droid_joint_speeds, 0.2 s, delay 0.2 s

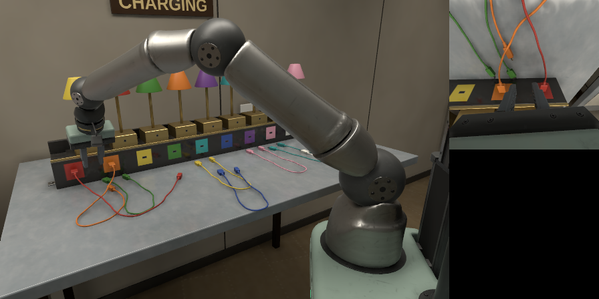R joints -10 44 -22 69 1 48 36, 746 -87 87, 33 -27 -90, 65 76 0, 31. Torso joints 384. Base. Camera 177 584 377, 24 -92 -32, -97 -25 -3

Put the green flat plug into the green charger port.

[0.10, -0.40, 0.08, 0.63, -0.05, -0.32, -0.38, 0.72, 0.000, 0.000, 0.000, 0.00]
